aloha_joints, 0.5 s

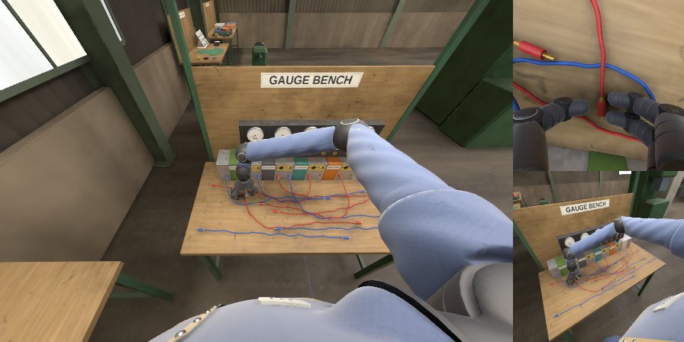R joints 75 22 -106 92 -66 -22 65, 739 -26 12, 13 1 -99, -5 100 1, 24, tips 0 -24 158, 15 22 160, -15 22 160. Torso joints 918. Base. Camera 138 -16 883, 67 -9 -74, -14 -99 0
[1.307, 0.388, -1.842, 1.612, -1.146, -0.378, 1.139, 0.16, 0.000, -0.024, 0.158, 0.015, 0.022, 0.160, -0.015, 0.022, 0.160, 0.918, 0.000, 0.000, 0.000]

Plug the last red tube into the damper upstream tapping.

[1.296, 0.381, -1.853, 1.617, -1.131, -0.395, 1.101, 0.11, 0.000, -0.021, 0.158, 0.015, 0.018, 0.160, -0.015, 0.018, 0.160, 0.918, 0.000, 0.000, 0.000]
